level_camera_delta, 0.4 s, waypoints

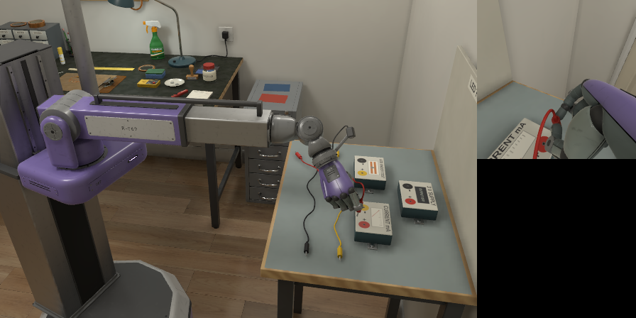R 281 706 888, 56 83 -9, -7 -6 -100, 0, tips 17 37 103, 19 58 104, 7 32 70, -8 29 64, -17 31 56. Base. Camera 800, -2 53 85, 100 3 0

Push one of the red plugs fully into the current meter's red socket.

R521526502514517481500t502507496i501495498m500500499r500500499l501500500 B500500500
